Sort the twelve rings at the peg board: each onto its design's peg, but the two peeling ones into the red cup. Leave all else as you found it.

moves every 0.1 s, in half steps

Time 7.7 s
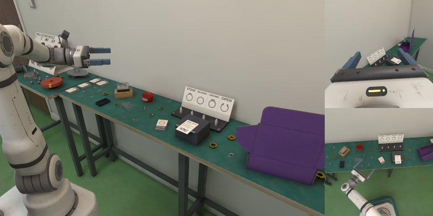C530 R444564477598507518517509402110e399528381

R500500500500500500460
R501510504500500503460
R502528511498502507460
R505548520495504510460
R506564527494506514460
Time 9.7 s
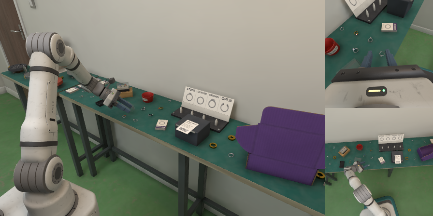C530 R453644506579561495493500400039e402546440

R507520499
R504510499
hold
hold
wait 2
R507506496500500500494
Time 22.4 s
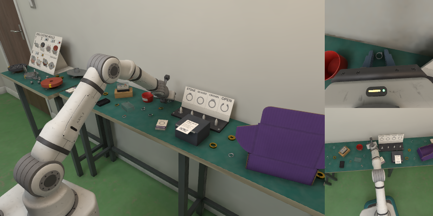C530 R504656554526566570594500466032e444568449

hold
R499508501499500501497
hold
R497508500500500500497
hold
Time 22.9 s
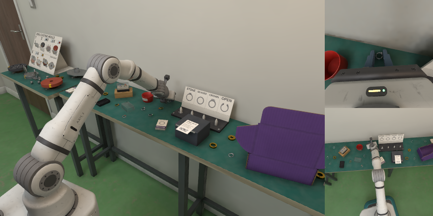C530 R504656554526566571594500466023e444568449

R500508500499500501497
hold
R500508500499500501497
hold
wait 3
R500502500
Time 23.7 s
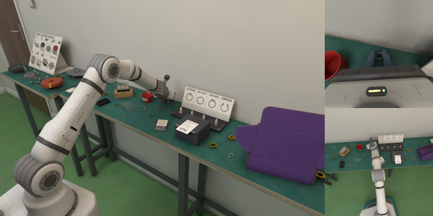C530 R504656554526566571594500466021e444568449

R500492500
R499474499500498500500
R497456494501494501500
R497452484504486502500
R498456477510480502500
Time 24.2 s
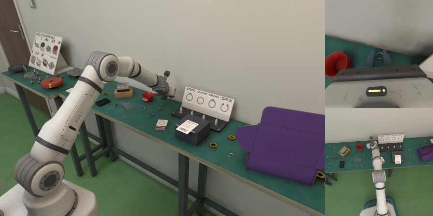C530 R504649553522566572596501470021e444564446

R503452468514478498500
R511446461516484494500
R512456454506502497500
R508472452491518502500
R506480456489530502500
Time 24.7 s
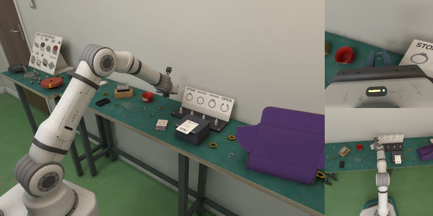C530 R505638542519561577597501475021e442556436

R508482461494534500500
R506488462497536500500
R505492463499536499500
R503492462500536497500
R502496458501536499500
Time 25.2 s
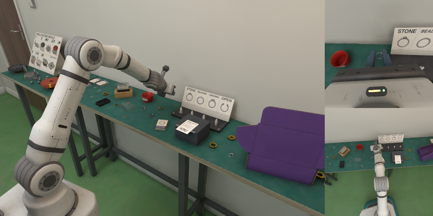C530 R506635532542563565584500446021e435548432

R502498458503536497500
R502498458504536496500
R502498460505534493500
R504500456505534493500
R507504448505532493500
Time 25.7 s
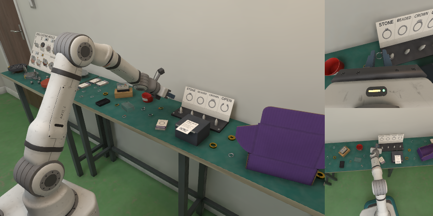C530 R507634521563558551562500422021e429545429

R512508441503526494500
R520518450500508497500
R527528467499492501500
R528532486500490503500
R521526500500494503500
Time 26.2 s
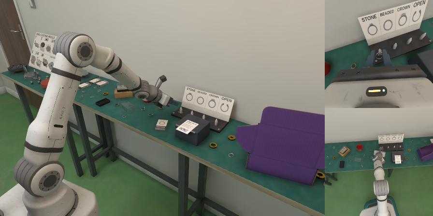C530 R512639511567557547558500418021e431545427

R511516506
hold
R501500501
hold
hold
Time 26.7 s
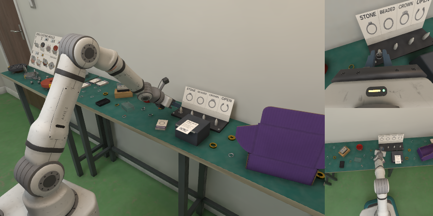C530 R514641512566557548559500419021e433546429

hold
R508498506
R516500512
R522502515
R522502515
R518508514
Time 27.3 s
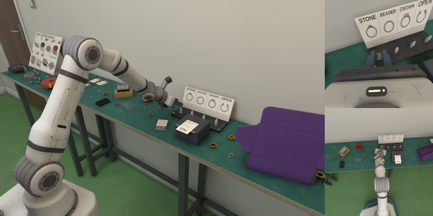C530 R517642514566557548559500419021e435548431

R515518511
R508524506
R504526502
R500530500
R500530500
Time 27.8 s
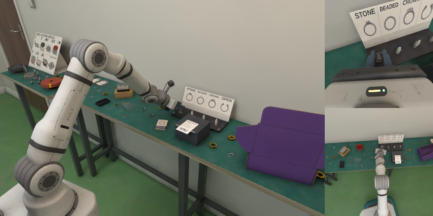C530 R520648516566557548559500419021e438552434

R499524499
R499516499
hold
R500502500
hold
hold
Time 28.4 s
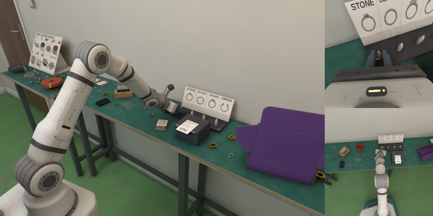C530 R520652516566557548559500419021e440554436

R500500500500500500517
hold
hold
hold
hold
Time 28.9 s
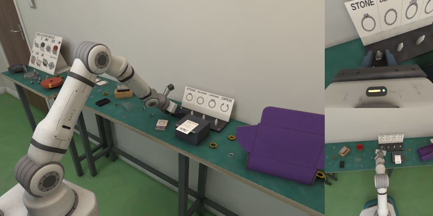C530 R520652516566557548559500419038e440554436

hold
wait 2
R496486496
R490472492
R489456485500502500500
R494448476499506501500
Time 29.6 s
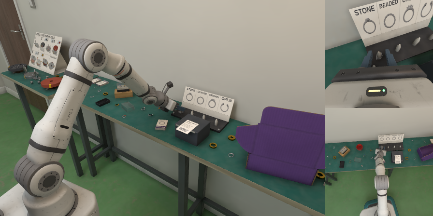C530 R518647514567557548558500419038e437550433

R516442458499514501500
R540442440500522500500
R559454425500530500500
R567462416500534500500
R568470411500536500500
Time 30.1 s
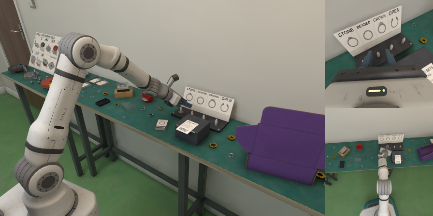C530 R528634498575558533540500408038e435544424

R566478406499538499500
R562486404499538501500
R557492402500538503500
R556496401499538501500
R556500401499538499500
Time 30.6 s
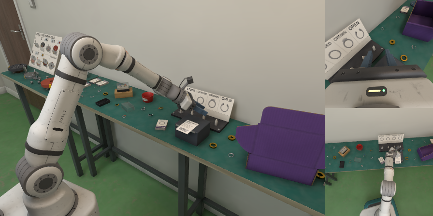C530 R542630475580559509510500401038e439544418

R556506401500538494500
R555510402500536492500
R549518408499534499500
R543526413501532510500
R532532425505528520500
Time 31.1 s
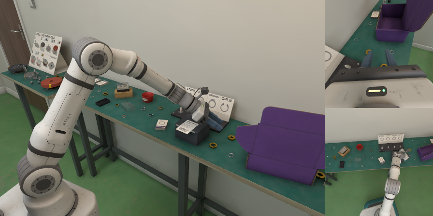C530 R556634447578559480475500403038e447547416

R523536439506522527500
R518540454509516527500
R516542464509512525500
R513540472506508519500
R512538481504506513500
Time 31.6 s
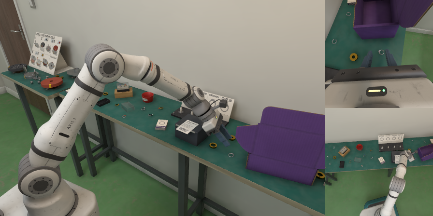C530 R561645435560576475462500408038e456552413

R509528489
R504518496
R500506497501500501500
hold
R500500500500500500500
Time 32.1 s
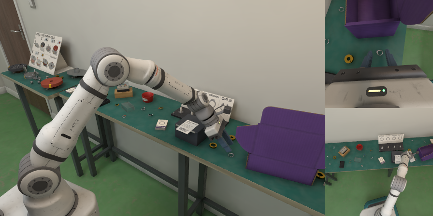C530 R562649433557578475460500408038e458554413

hold
R500500500
R501500499500500500497
R506506497
R510514493
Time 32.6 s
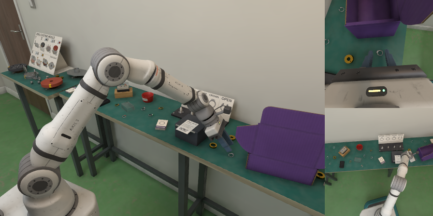C530 R563649433557578475460500408035e459554413

R513522491
R513526491
R509526495
R504524499
R501518499
